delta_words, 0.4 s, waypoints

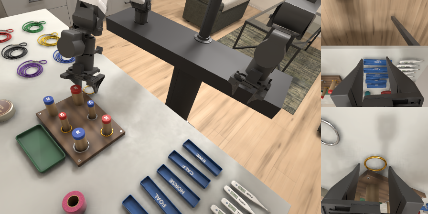R -188 560 549, -9 93 -36, 97 1 -23, 59. L 313 412 437, -15 97 -18, 80 1 -61, 48. Camera 574, 11 75 65, 99 -14 0

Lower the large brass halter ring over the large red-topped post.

R right 1 near 1 tipaway 0 close 25 L left 1 near 1 tipnear 1
